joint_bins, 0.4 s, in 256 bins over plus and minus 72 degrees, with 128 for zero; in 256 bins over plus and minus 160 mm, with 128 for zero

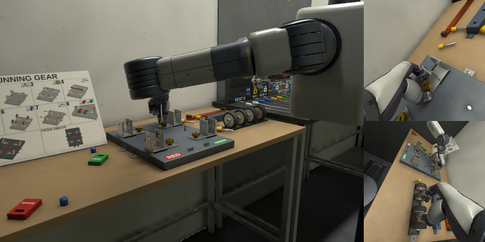R joints 92 90 -86 126 110 -61 -29, 395 -290 991, 0 0 -100, 47 88 0, 36, tips 15 21 124, 24 73 125, 6 72 125, -10 40 66, -22 39 60. L joints 77 33 -87 86 63 -52 29, 646 80 872, 0 0 -100, -85 52 0, 35, tips 16 -22 124, 24 -72 125, 6 -71 125, -10 -41 64, -22 -39 58. Torso joints 657. Base. Camera -167 830 1164, 66 -70 -25, -73 -68 -2

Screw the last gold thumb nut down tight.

128 128 128 128 128 128 128 96 128 128 128 128 128 128 128 128 128 128 128 128 128 128 128 126 124 129 133 105 111 170 92 128 128 128 128 128 128 128 128 128 128 129 129 128 128 129 128 128 128 128
